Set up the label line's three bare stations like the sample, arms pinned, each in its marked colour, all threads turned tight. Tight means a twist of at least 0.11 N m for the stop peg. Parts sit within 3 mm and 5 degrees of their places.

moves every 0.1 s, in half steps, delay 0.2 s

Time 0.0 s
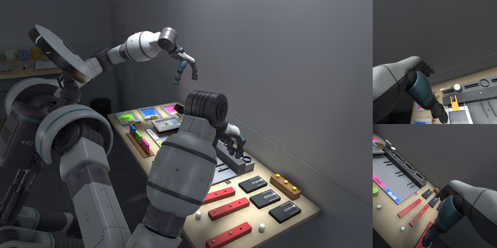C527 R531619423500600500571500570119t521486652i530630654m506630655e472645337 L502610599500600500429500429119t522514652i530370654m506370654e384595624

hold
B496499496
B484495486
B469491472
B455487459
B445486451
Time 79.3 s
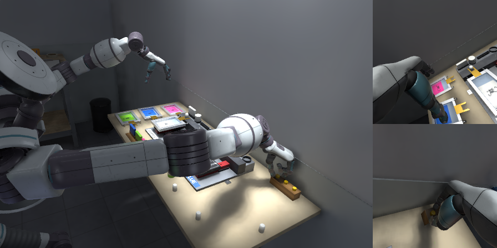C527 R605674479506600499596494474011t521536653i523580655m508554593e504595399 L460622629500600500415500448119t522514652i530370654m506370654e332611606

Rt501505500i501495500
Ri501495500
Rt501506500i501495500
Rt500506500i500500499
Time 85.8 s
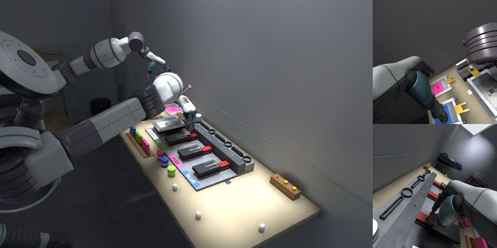C527 R509664562509599488549485414002t522541654i525572655m509555578e465597483 L460622629500600500415500448119t522514652i530370654m506370654e332611606

R500508500
R500510500
R500510500
R500512500
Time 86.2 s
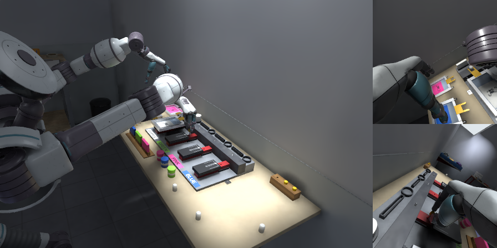C527 R509666562509599488549485414002t522541654i525572655m509555578e465598483 L460622629500600500415500448119t522514652i530370654m506370654e332611606

R500512500
R500512500
R500512500
R500514500e504514498
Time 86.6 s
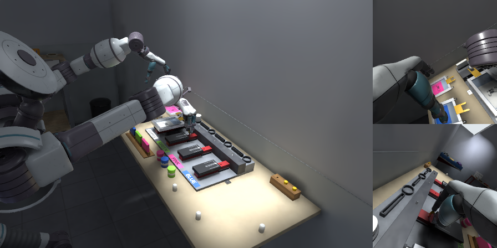C527 R509668562509599488549485414002t522541654i525572655m509555578e465600484 L460622629500600500415500448119t522514652i530370654m506370654e332611606

R500514500e504514498
R500514500
R500508500
R498510499
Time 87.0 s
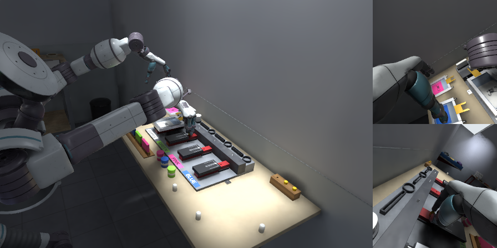C527 R509671562509599488549485414002t522541654i525572655m509555578e466602483 L460622629500600500415500448119t522514652i530370654m506370654e333612606

R500508500
hold
hold
hold
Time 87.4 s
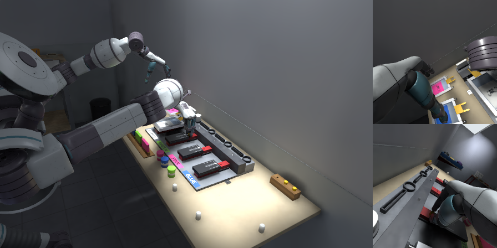C527 R509673562509599488549485414002t522541654i525572655m509555578e466603484 L460622629500600500415500448119t522514652i530370654m506370654e333612606

R500498500t501507498i501492497
Rt500503499i500497499
R500498500t500499500i500501500
hold
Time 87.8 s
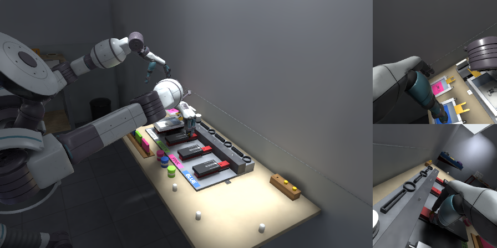C527 R509673562509599488549485414002t522541654i525571655m509555578e466603484 L460622629500600500415500448119t522514652i530370654m506370654e333612606

R500498500i500502500
R500494500t500498500i500502500
R500484500t500497500i500503500
R502472497t500495500i499507500m500499505
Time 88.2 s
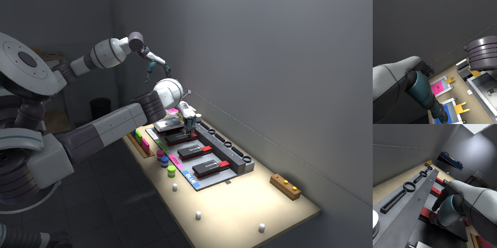C527 R509673562509599488549485414004t522540654i525573655m509555578e466603484 L460622629500600500415500448119t522514652i530370654m506370654e333612606

R516462482500496500500t500494500i498508500
R535458467500490500500t500497500m500499506
R560462445502486501500m500497506e563470427
R573470430502482501500m500500508e574474410
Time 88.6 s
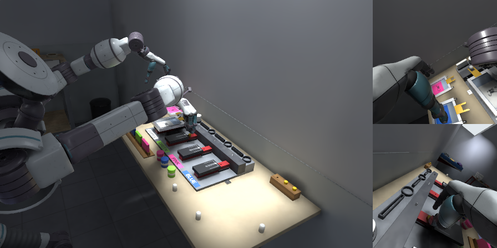C527 R510668561509599488550485415012t521535654i524579655m509554582e467600482 L460622629500600500415500448119t522514652i530370654m506370654e333612606

R583480420500482503500e563456407
R583488420500482503500m500502504e551450410
R582486422500482503500e547456412
R579490422500482503500e546472410
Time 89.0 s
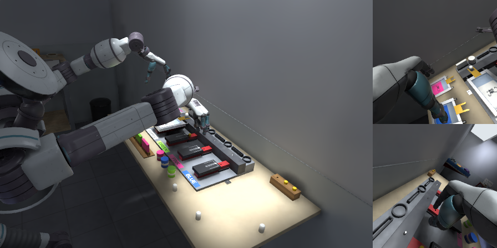C527 R524662548510599489560485421014t521534654i523582655m509554591e480593466 L460622629500600500415500448119t522514652i530370654m506370654e332612606

R582490422503482502500m500500501e546480407
R583494420503482502500e543486404
R585496419502482501500e536486409
R583496420502482501500e530484415
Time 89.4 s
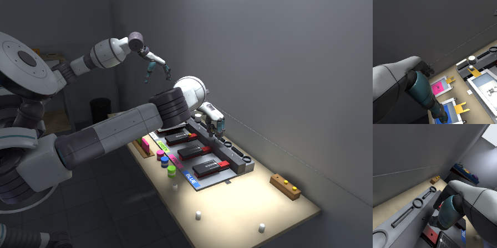C527 R542659531509599491571487430014t521534654i523582655m509554593e489586448 L460622629500600500415500448119t522514652i530370654m506370654e332612606

R582496422502482501500
R582494422502482501500
R583500420502482501500
R583500420502482501500
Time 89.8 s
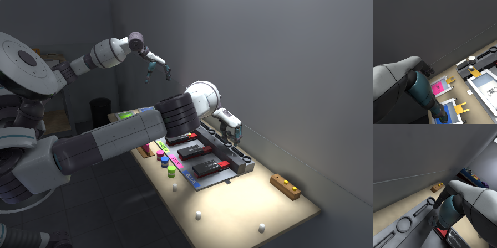C527 R559658515509599493579489440014t521534654i523582655m509554593e496583430 L460622629500600500415500448119t522514652i530370654m506370654e332611606

R583502420502482501500
R582502422502482501500
R583502420502482501500e511512426
R582504422502482501500e507506432
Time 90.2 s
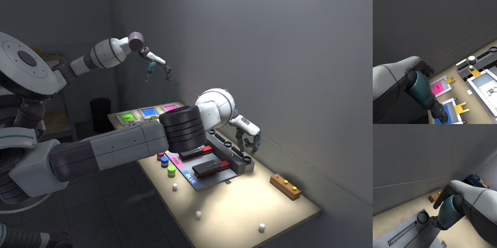C527 R574658501508600494586490449014t521534654i523582655m509554593e500585413 L460622629500600500415500448119t522514652i530370654m506370654e332612606

R583506420502482501500e507514435
R582510422503482500500e507520438
R581518423503482500500e505524441
R575522429503482500500e505520454
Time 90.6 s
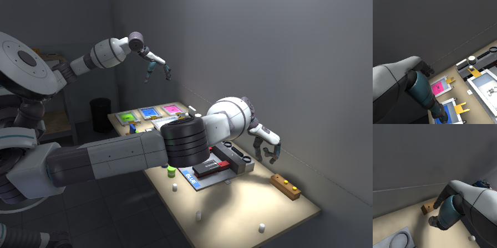C527 R593660483507600496592492462014t521534654i523582655m509554593e502588400 L460622629500600500415500448119t522514652i530370654m506370654e332612606

R557530445502486501500
R537532465502490501500
R517524488501494498500
R505510496
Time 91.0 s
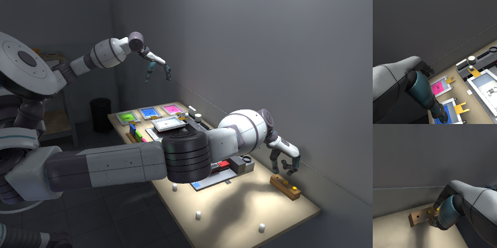C527 R605664470506600497596493472014t521534654i523582655m509554593e503592390 L460622629500600500415500448119t522514652i530370654m506370654e332612606

hold
hold
hold
hold
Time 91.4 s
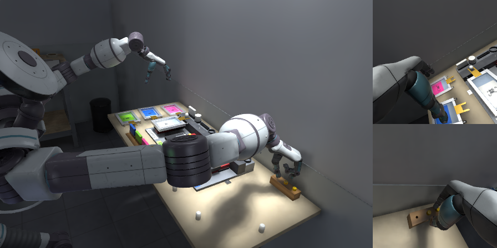C527 R607667469507600498596493474014t521534654i523582655m509554593e503595389 L460622629500600500415500448119t522514652i530370654m506370654e332612606

Rt500501500i500499500
hold
R502500501
R509510502
R516522502500500503500
R519530502
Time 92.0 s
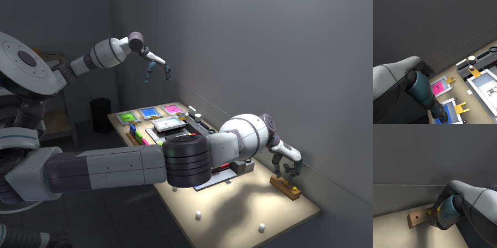C527 R607667469507600498596493474013t522535654i523582655m509554593e504595389 L460622629500600500415500448119t522514652i530370654m506370654e332612606

R514528501
R507526500
R502522501
R500514500
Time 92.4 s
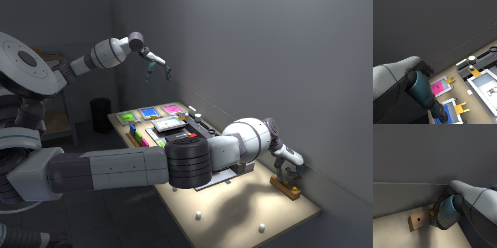C527 R610672469505600498596494474013t522535654i523581655m509554593e504598392 L460622629500600500415500448119t522514652i530370654m506370654e332612606

hold
hold
hold
Rt500503500i500495500
Rt500505500i501493500
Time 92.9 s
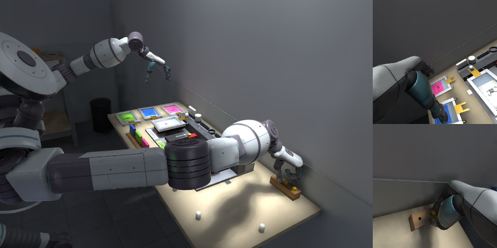C527 R610674469505600499596494474012t521536653i523581655m509554593e504600392 L460622629500600500415500448119t522514652i530370654m506370654e332612606

Ri501493500
Rt500506500i501493500
Rt501507500i501493500
Rt500507499i500499499
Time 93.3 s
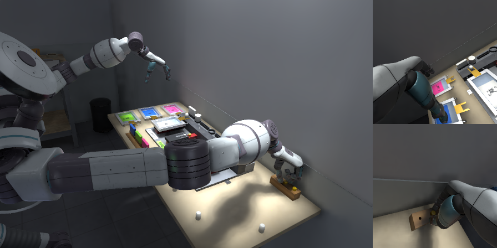C527 R610674469505600499596495474006t521538654i524575656m509554593e505600392 L460622629500600500415500448119t522514652i530370654m506370654e332612606

Rt500504499i500496499
Rt501507498i501492498m500500499
Rt501510497i502488497m500499496
Rt501511497
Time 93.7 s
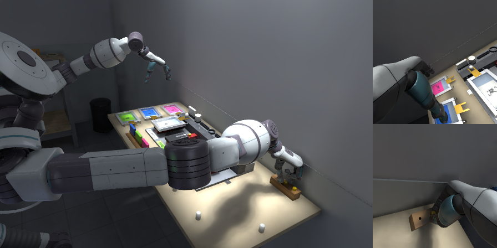C527 R610674469505600499596495474003t521540654i524573656m509554593e505600392 L460622629500600500415500448119t522514652i530370654m506370654e332612606

R501500498m500500496
R501484498m500500496e498486499 Le502500501
R501468498m500500496e497478500
R500454500
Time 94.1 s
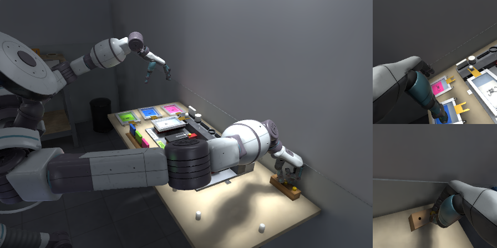C527 R610674469505600499596495474002t521540654i524571656m509554588e505600392 L460622629500600500415500448119t522514652i530370654m506370654e332612606

R495452504m500500496
R490456507500502500500
R471462521500508500500t502510497m500500496
R447466540502516501500e495472516
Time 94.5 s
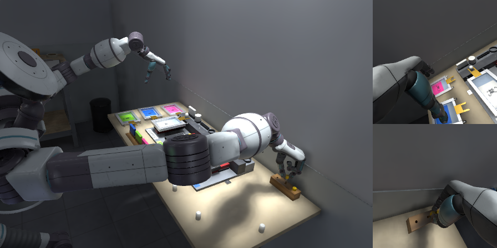C527 R610666469506600498596494474001t520541654i524571656m509554584e504596392 L460622629500600500415500448119t522514652i530370654m506370654e332612606

R424466557502520501500m500501498e494464528
R412466566499522502500e491464536
R406470567499524502500m500502498e490466543
R408470568500524503500e491470548
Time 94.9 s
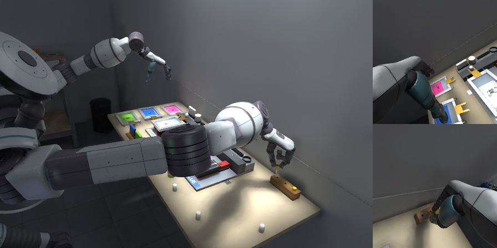C527 R599658478505600499593495464002t520541653i524571656m509554580e503590394 L460622629500600500415500448119t522514652i530370654m506370654e332611606

R409472566499524504500e490476553
R408472568499524504500e488476556
R405472568499524504500e487476563
R405474568500524503500e486478565
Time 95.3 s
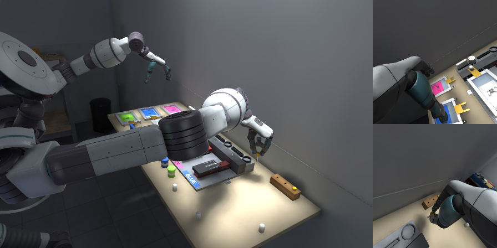C527 R580652491505600499586495449003t521541653i524571656m509556578e501584402 L460622629500600500415500448119t522514652i530370654m506370654e332611606

R405476568499524504500e483482568
R405480568499524504500e482486569
R407482570500524503500e481488574
R404488570500524503500e482496577
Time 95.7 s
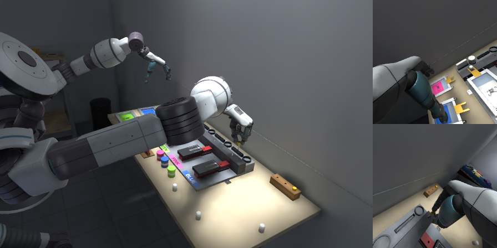C527 R561647504503600499576497435003t521541653i524571656m509556578e498580414 L460622629500600500415500448119t522514652i530370654m506370654e332612606

R404498570499524504500e472486579
R405508568499524504500e467482586
R414530563500524503500e471494578
R426556554500524503500
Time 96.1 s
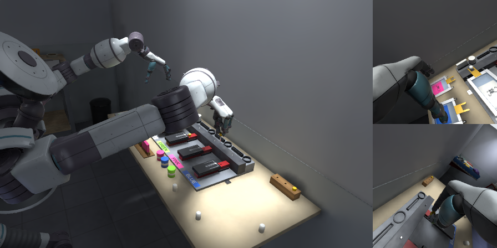C527 R542645518502600499565498424003t521541653i524571656m509556578e494577428 L460622629500600500415500448119t522514652i530370654m506370654e332611606

R449572537500520503500
R475566519500514503500t503510498
R494546505499508502500
R499522502
